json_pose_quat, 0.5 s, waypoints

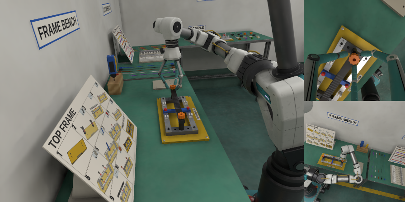R 451 -316 86, 0 0 -100, -99 -16 0, 38, tips 0 -26 199, 22 13 199, -22 12 199. Base. Camera 447 650 510, 11 -88 -46, -99 -8 -7
{"arm": {"position": [0.451, -0.316, 0.086], "rotation": [0.000, -0.762, 0.648, 0.000], "gripper": 0.038, "thumb": [0.000, -0.026, 0.199], "index": [0.022, 0.013, 0.199], "middle": [-0.022, 0.012, 0.199]}, "base": [0.000, 0.000, 0.000]}

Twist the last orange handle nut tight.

{"arm": {"position": [0.451, -0.316, 0.087], "rotation": [0.000, -0.994, 0.109, -0.002], "thumb": [0.000, -0.025, 0.199], "index": [0.022, 0.012, 0.199], "middle": [-0.022, 0.013, 0.199]}}
